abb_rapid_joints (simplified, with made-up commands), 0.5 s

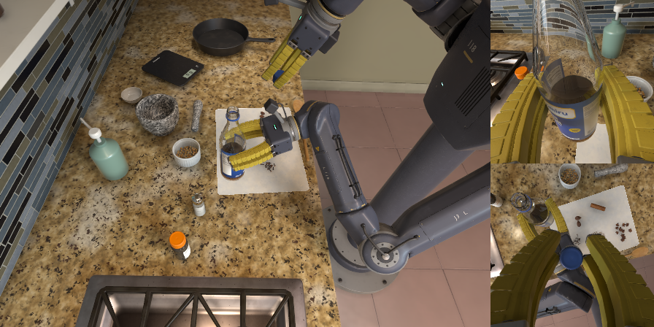R joints 119 3 -93 79 -129 122 -124, 635 56 398, 40 -19 -90, -42 -91 0, 29. L joints 51 18 -51 111 133 108 22, 740 112 208, 95 15 -28, 15 -99 0, 62. Camera 758 575 788, -8 -59 -81, -100 9 4
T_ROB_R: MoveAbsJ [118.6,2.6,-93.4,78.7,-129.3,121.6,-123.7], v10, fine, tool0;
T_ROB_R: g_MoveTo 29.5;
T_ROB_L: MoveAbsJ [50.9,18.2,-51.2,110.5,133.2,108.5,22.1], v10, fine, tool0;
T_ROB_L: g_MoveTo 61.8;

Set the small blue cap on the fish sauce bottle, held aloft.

T_ROB_R: MoveAbsJ [116.4,-6.2,-93.7,66.4,-129.6,118.6,-127.3], v150, fine, tool0;
T_ROB_R: g_MoveTo 26.4;
T_ROB_L: MoveAbsJ [47.2,23.2,-53.7,124.4,124.9,121.1,17.1], v200, fine, tool0;
T_ROB_L: g_MoveTo 52.3;
